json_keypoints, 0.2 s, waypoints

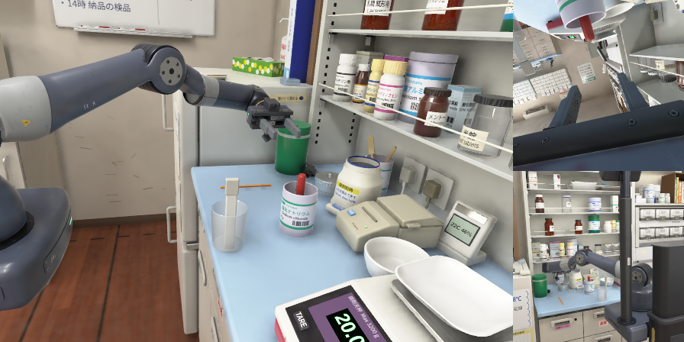R 644 179 207, 12 -98 -18, 99 12 0, 54. Camera 355 -556 425, 27 89 -38, 96 -26 6
{"arm": {"points": [629.2, 296.2, 227.8, 607.0, 174.4, 206.7, 680.3, 183.5, 206.7]}}

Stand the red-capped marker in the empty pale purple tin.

{"done": true}
